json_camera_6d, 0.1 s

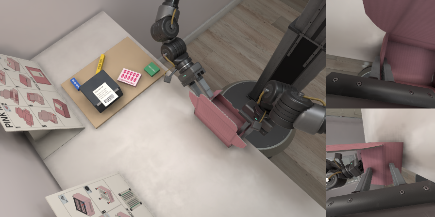R 159 -46 876, 58 82 4, -33 19 92, 45. L 285 88 845, -26 62 74, -65 -68 34, 6. Base. Camera 864, -7 -40 -91
{"right": {"position": [0.159, -0.046, 0.876], "rotation": [-0.746, 0.545, -0.382, -0.331, 0.195, 0.923], "gripper": 0.045}, "left": {"position": [0.285, 0.088, 0.845], "rotation": [-0.716, 0.389, -0.580, -0.647, -0.680, 0.344], "gripper": 0.006}, "base": [0.000, 0.000, 0.000]}

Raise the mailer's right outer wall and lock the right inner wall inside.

{"right": {"position": [0.159, -0.045, 0.876], "rotation": [-0.746, 0.546, -0.381, -0.331, 0.194, 0.924], "gripper": 0.045}, "left": {"position": [0.285, 0.090, 0.849], "rotation": [-0.717, 0.393, -0.576, -0.649, -0.679, 0.344], "gripper": 0.000}, "base": [0.000, 0.000, 0.000]}
